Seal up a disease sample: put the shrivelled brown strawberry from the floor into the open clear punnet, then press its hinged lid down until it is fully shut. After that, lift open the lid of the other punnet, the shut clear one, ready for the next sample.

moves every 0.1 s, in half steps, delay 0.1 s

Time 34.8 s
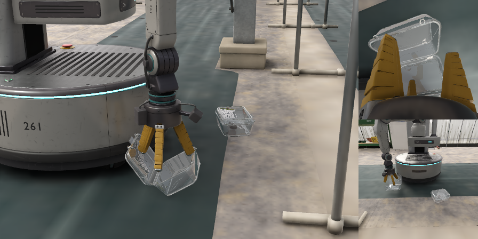C520 R491627527500600500485500401101e485499533

R527528496
R517516499
R506504499
hold
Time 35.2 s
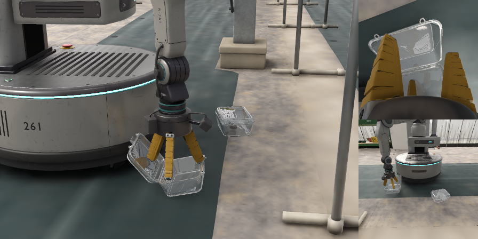C520 R496631526500600500485500401101e488505536

hold
R506490499500498500495
R512476497
R512460497500498500500
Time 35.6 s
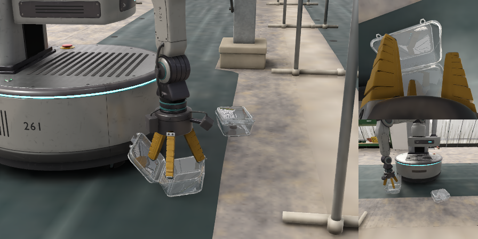C520 R496630526500600500486500401101e488504536

R511444499500498500500
R513430499500496500500
R516422497
R517416499501498502500
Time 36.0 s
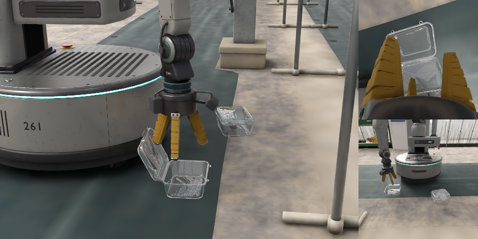C520 R499617526500600499488500401096e490493536

R517416499501496502500
R514430498
R510446498500498500500
R506470499
